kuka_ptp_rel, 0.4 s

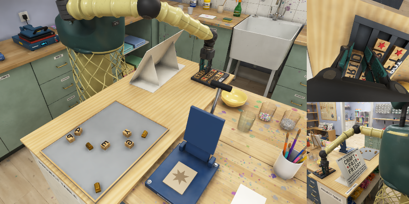R joints 100 -11 56 72 113 60 -17, 722 303 40, 0 0 -100, 100 1 0, 33. Torso joints 755. Base. Camera 1296 -905 770, -51 60 -62, 76 65 0

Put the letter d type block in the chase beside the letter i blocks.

PTP_REL {A1 0.01, A2 0.44, A3 -0.16, A4 0.58, A5 -0.24, A6 -0.28, A7 0.12}
GRIP(23.9)
